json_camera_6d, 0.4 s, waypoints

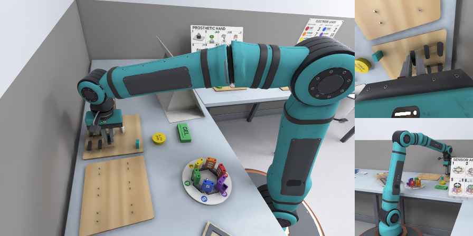R -255 77 666, -10 75 65, -96 9 -25, 11. Camera 1353, 10 -75 -65
{"arm": {"position": [-0.255, 0.077, 0.666], "rotation": [0.246, 0.656, -0.713, -0.964, 0.087, -0.252], "gripper": 0.011}}

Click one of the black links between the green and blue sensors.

{"arm": {"position": [-0.181, 0.063, 0.614], "rotation": [0.352, 0.639, -0.684, -0.930, 0.159, -0.330], "gripper": 0.000}}
